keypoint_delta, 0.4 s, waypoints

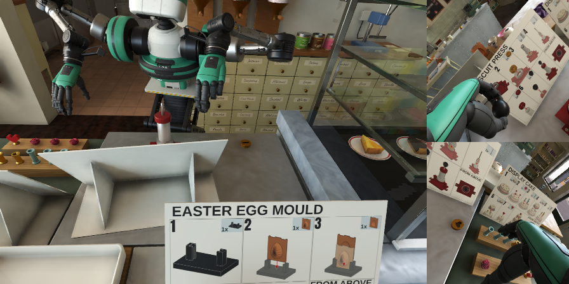R -474 433 767, 0 100 0, -17 0 -99, 96, tips 15 -12 123, 21 106 124, 4 106 125, -13 107 122, -28 104 102. L -9 331 623, 1 100 0, 21 0 98, 28, tips 15 -26 124, 24 -71 125, 6 -69 125, -10 -42 56, -22 -42 51. Base. Camera 607, 3 60 80, 100 -5 0

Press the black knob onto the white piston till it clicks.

R500500500 L389496557497500486504500515t503473490i498517496m499513495r500500500l501500501 B500500500
